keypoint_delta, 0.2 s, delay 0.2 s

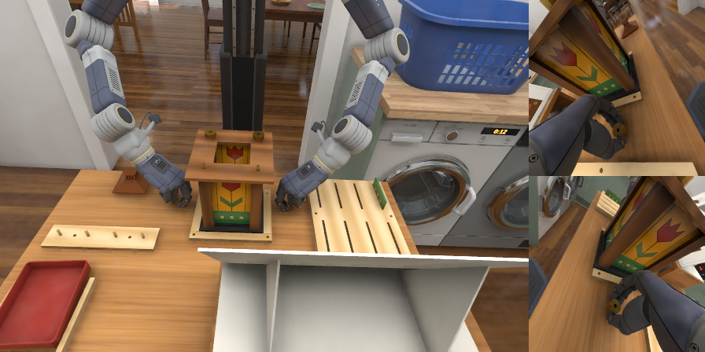R -195 579 544, 0 100 0, 94 0 -34, 18, tips 15 29 124, 24 63 125, 5 63 125, -10 43 56, -22 42 51. L 106 580 544, 0 100 0, 94 0 34, 19, tips 14 -30 123, 24 -63 125, 6 -64 125, -10 -42 56, -22 -42 51. Base. Camera 577, 4 67 74, 100 -6 0

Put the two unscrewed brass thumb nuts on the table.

R500502500496501502505501499t500497500i500503500m500503500r500500500l500500500 L500502500506500502495500499t500504500i501497500m500497500r500500500l500500500 B500500500
